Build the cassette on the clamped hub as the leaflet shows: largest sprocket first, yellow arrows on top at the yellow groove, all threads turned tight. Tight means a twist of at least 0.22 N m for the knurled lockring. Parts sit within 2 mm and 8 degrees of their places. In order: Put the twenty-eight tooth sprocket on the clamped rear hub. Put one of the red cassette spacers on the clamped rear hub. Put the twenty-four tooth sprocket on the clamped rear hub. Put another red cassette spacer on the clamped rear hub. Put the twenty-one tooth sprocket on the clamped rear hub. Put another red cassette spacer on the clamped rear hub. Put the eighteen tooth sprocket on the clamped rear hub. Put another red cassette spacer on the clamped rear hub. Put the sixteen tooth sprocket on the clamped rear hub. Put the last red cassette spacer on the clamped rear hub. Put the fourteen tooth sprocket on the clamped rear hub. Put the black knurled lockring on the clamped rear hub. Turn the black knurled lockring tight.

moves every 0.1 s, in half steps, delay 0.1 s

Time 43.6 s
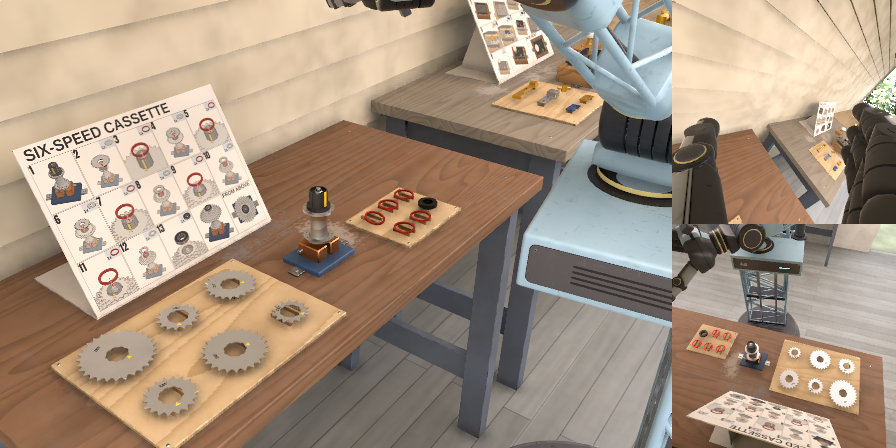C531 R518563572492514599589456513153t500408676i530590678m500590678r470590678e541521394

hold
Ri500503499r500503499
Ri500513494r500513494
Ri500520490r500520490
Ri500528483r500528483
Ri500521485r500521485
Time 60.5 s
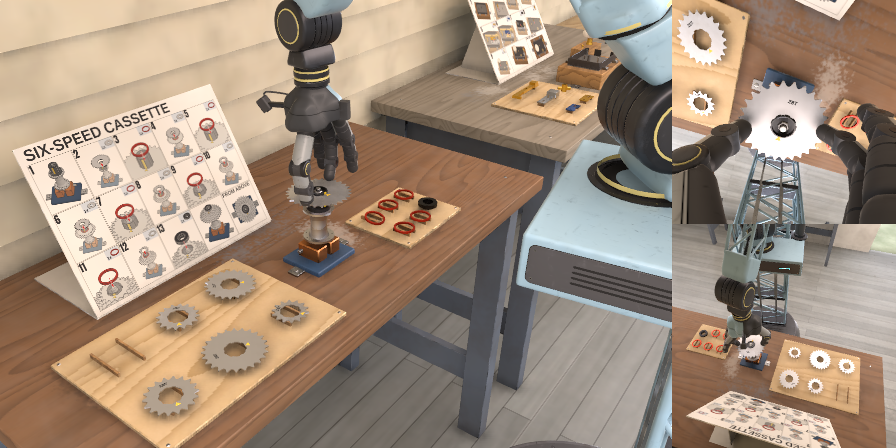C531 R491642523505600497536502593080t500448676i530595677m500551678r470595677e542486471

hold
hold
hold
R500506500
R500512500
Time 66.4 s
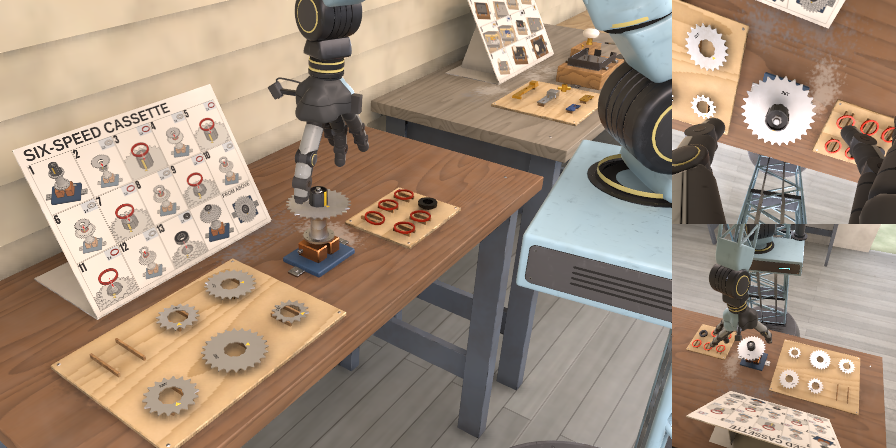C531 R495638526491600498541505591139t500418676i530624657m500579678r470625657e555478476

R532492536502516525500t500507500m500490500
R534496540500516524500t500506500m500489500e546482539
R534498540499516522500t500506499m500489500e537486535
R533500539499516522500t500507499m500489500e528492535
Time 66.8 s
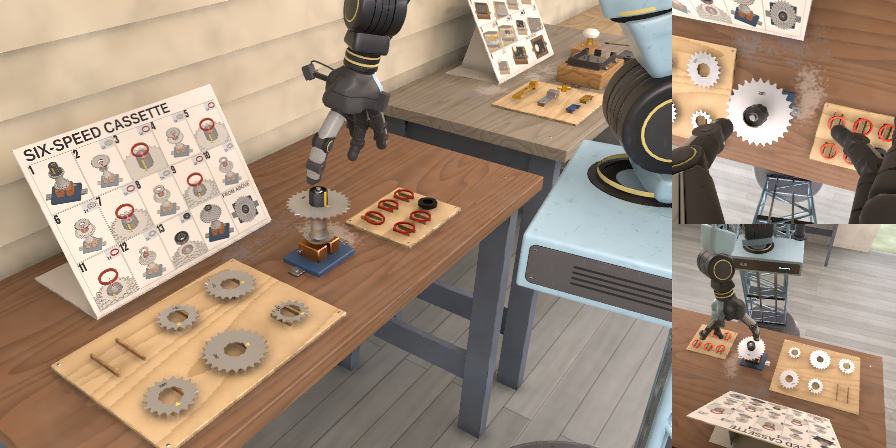C531 R501636535474597501550512586117t500426677i530625657m500566678r470625657e565474484

R533504539498516519500t500508499m500489500e524494535
R533506539498516519500t500508500m500489500e518498537
R531510538497516516500t500508500m500489500e513502539
R529512537495516515500t500509500m500488494
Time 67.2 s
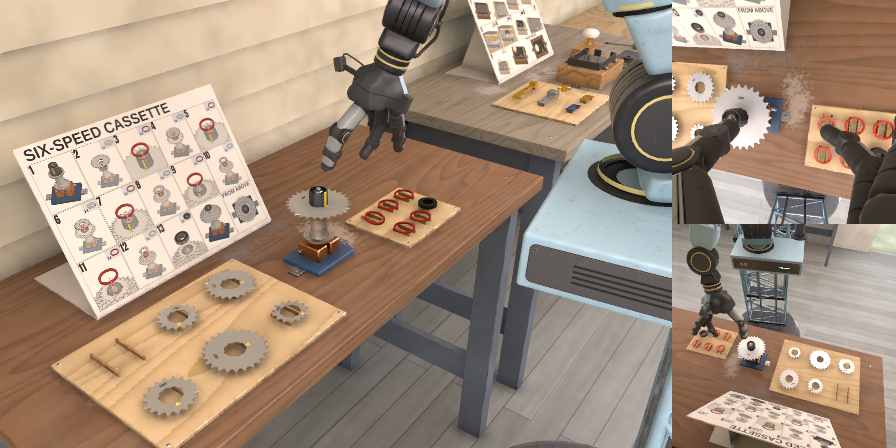C531 R507637542463593503556520580098t500434676i530625657m500554678r470625657e568474490

R529516537496516514500t500509500m500488489
R529518537495514511500t500510500m500489485e499510541
R530520536494514508500t500509500m500496493e492514541
R528522535495516506500t500509498m500496493e484516539
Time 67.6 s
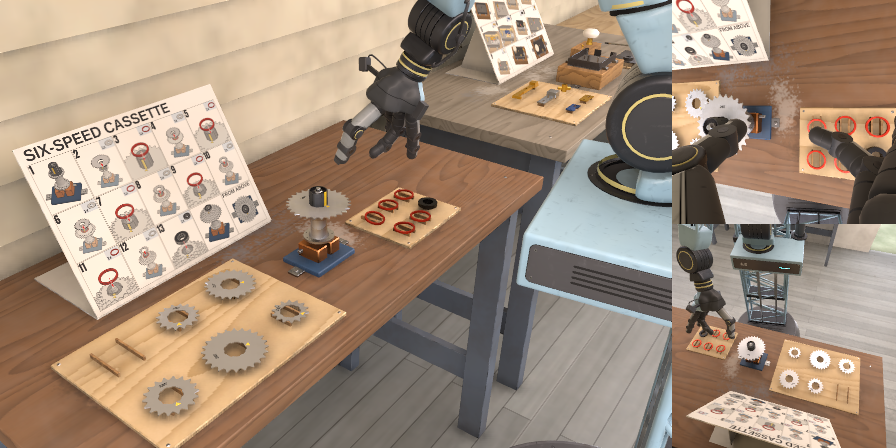C531 R513640549455589505562528573072t500443676i530625657m500538668r470625657e568475498

R524526533493516506500t500510493e479518537
R525530531492514503500t500511488m500498496e476522538
R524530533493514501500t500511484
R523530531493514497500t500509493i500499501m500497498r500499501
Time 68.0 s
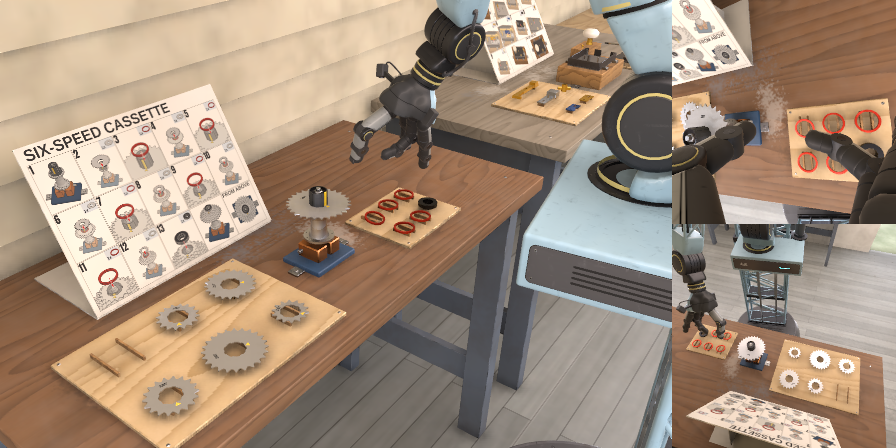C531 R518646556452587505569534564055t500456670i530625657m500534661r470625657e565479506

R522532528492516494500t500507502i500494505m500489496r500494505
R522532530492516494500t500497503i500501500m500501501r500501500
R522532530493516492500t500499496m500504502
R522532530492516488500t500498495
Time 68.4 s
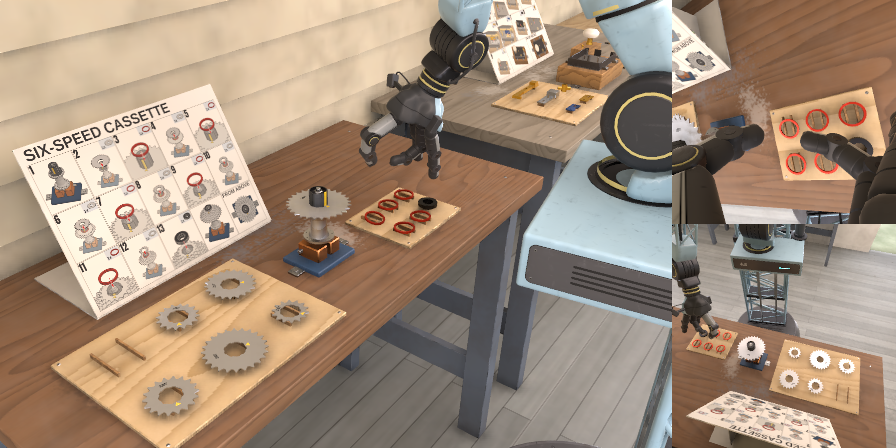C531 R523652563455589505576536554040t500465664i530622659m500528658r470622659e560484513

R520532529493516486500i500501499m500503500r500501499
R519530531493514486500t500499498
R522532530491514485500t500500499
R522532530493516481500
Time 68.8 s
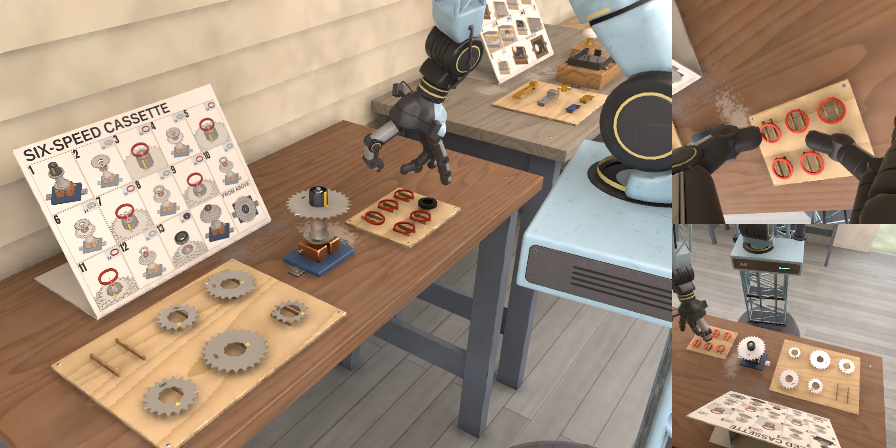C531 R528660570464593504585531542048t500463658i530624657m500534660r470624657e554490520

R520532529494516480500
R520532529494516480500
R519532531495516478500
R516530527493516477500
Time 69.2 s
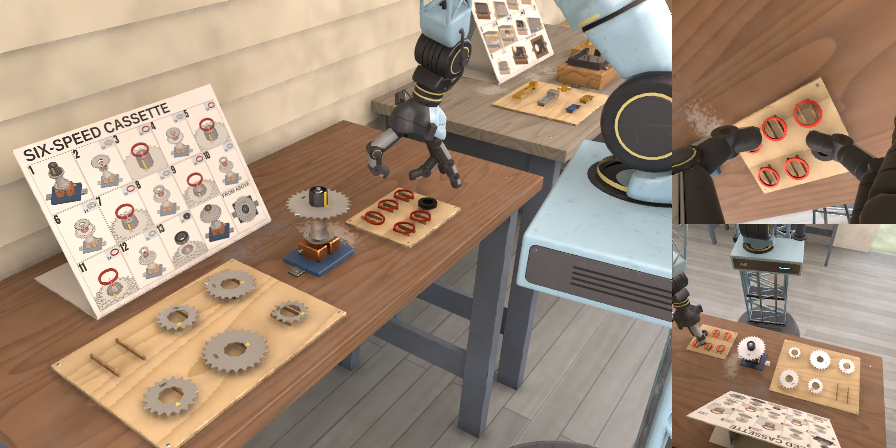C531 R533667576478598503593520530048t500463658i530624657m500535660r470624657e544497521

R514524522494516475500
R510520516496514474500
R508514512497510477500
R502508505499506484500
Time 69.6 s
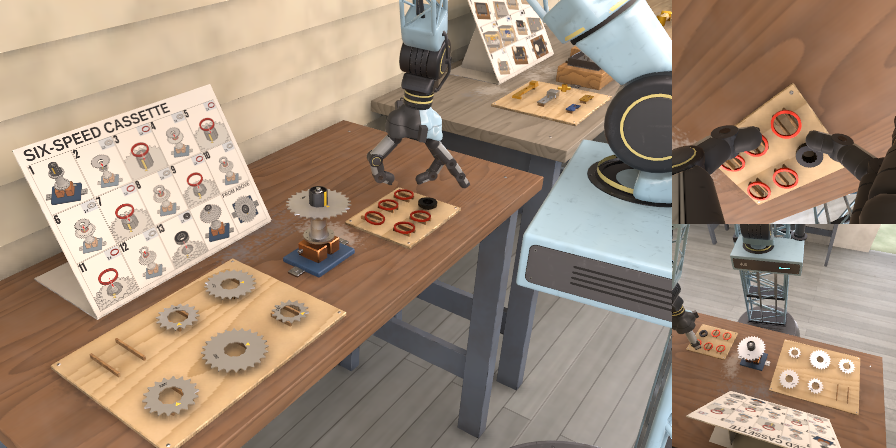C531 R536671580493600500598507520048t500463658i530624657m500535660r470624657e533504518

hold
hold
hold
R497514497
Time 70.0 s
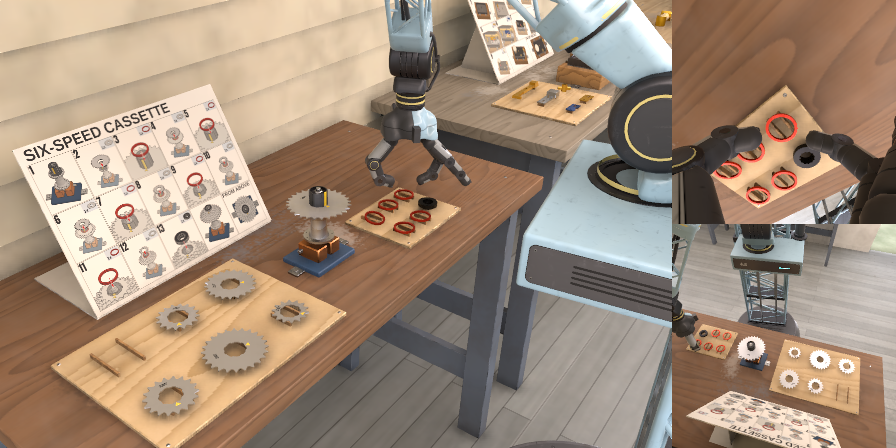C531 R537672581500600500598500518048t500463658i530624657m500535660r470624657e527508514

R497528492
R498530495
R499522497
R500510500
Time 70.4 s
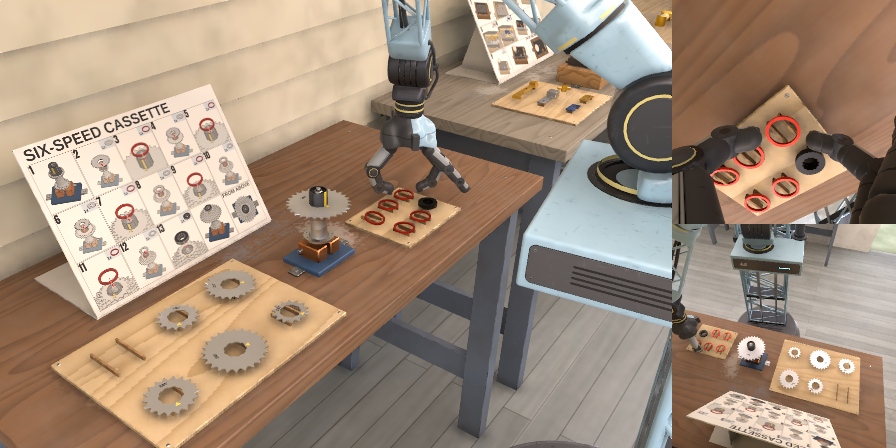C531 R536677580500600500598500518048t500463658i530624657m500535660r470624657e526511516

hold
hold
Rt500501500m500498500
Rt500504500m500495500
hold
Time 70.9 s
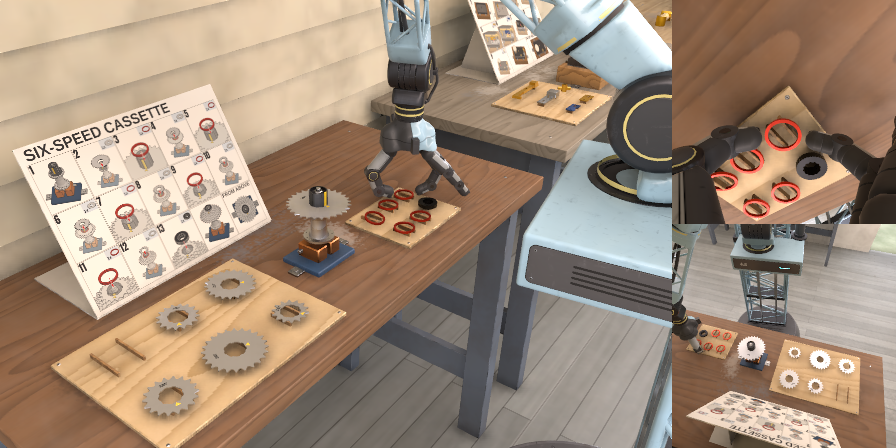C531 R536678580500600500598500518047t500464658i530624657m500534660r470624657e526511517

Rm500495500
Rt500504500m500495500
Rt500506500m500495500
Rm500495500
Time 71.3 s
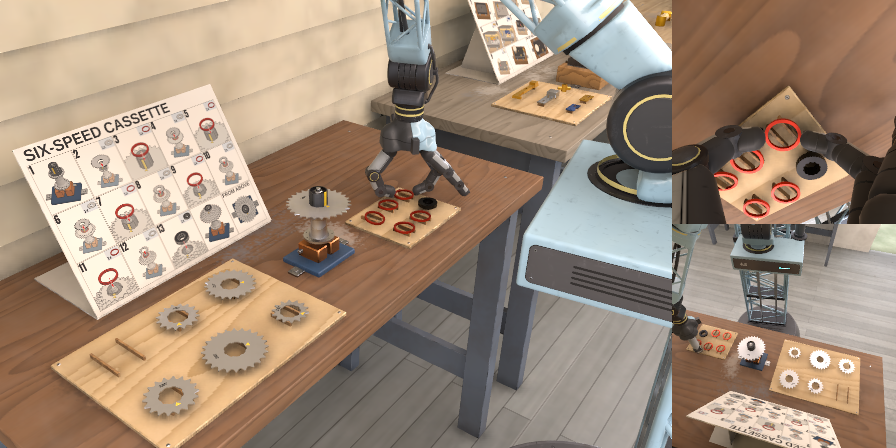C531 R536678580500600500598500518037t500468658i530624657m500528660r470624657e526511517

Rt500500499i500499501m500498499r500499501
Rt500500499i500495504r500495504
R500500500i500494505m500498499r500494505
R500498500t500502499i500493505m500498499r500493505
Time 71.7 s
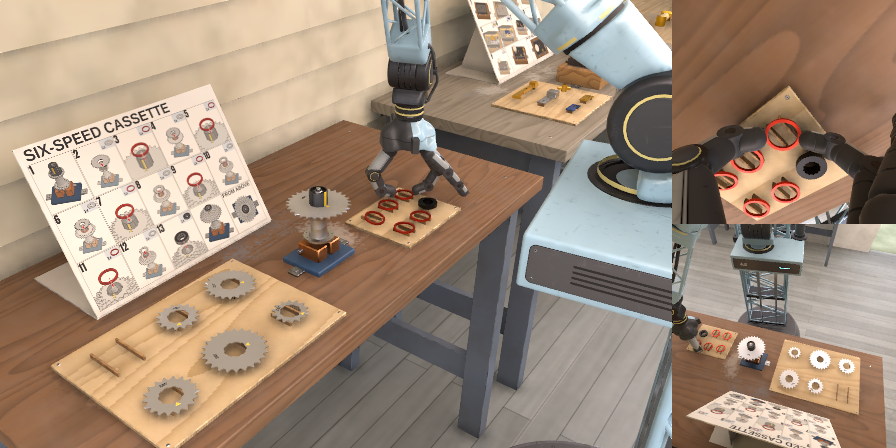C531 R536678580500600500598500518035t500469658i530621660m500527660r470621660e526511517

R500496500i500495504r500495504
R500496500i500495504r500495504
R500494500
R500490500i500497502r500497502
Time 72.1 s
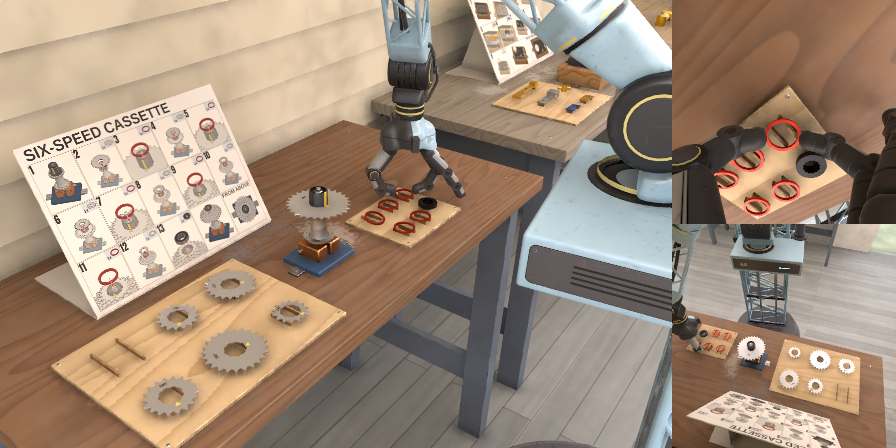C531 R536677580500600500598500518035t500469658i530615664m500527660r470615664e526511517

R500486500
R500484500
R500488500
hold
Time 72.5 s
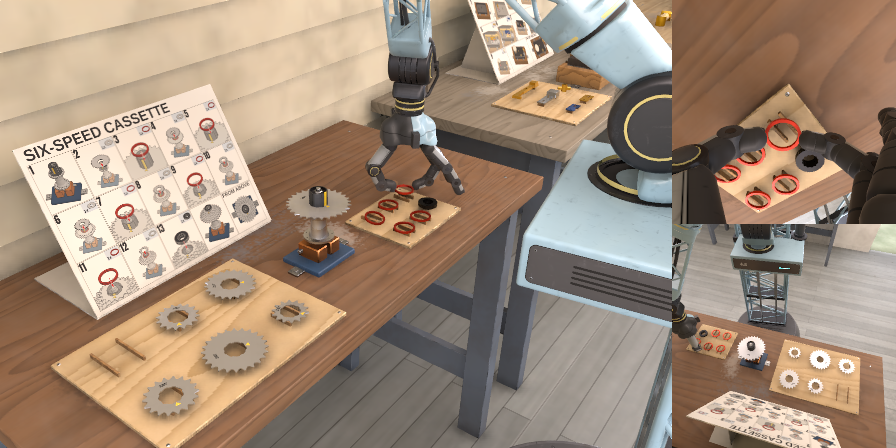C531 R536674580500600500598500518035t500469658i530613666m500527660r470613666e526509515

hold
hold
R493482490
R485464480500498500500
R472446465500492500500
